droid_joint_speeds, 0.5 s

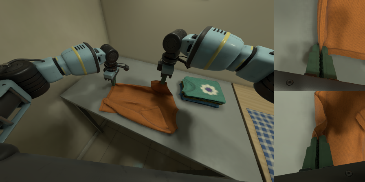R joints 126 20 -93 76 94 -90 -26, 593 -98 913, 1 0 -100, -99 14 -1, 3. L joints 116 27 -91 71 83 -88 -53, 627 202 835, 2 9 -100, -99 14 -1, 3. Torso joints 358. Base. Head 6 49. Camera 209 8 1256, 66 7 -75, 10 -99 0

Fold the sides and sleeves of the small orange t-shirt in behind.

[0.16, 0.05, 0.09, 0.29, 0.14, -0.15, 0.30, 0.95, 0.14, 0.19, 0.05, 0.37, 0.06, -0.19, 0.10, 0.95, 0.000, 0.000, 0.000, 0.000, 0.00, 0.00]
